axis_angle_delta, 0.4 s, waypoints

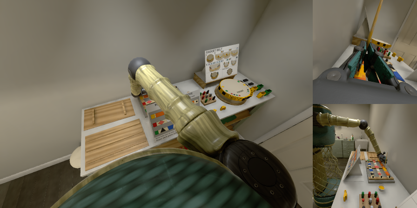R 836 -433 128, -10 -99 8, -100 10 1, 7. Base. Head -27 50. Camera 119 -35 822, 58 -29 -76, -45 -89 0

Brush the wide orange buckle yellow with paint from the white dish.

position: -2.3 0.3 -0.2; rotation: 0.55 -0.06 0.83 0.8; gripper: 0.0
base: 0.0 0.0 0.0
head: 0.2 0.0
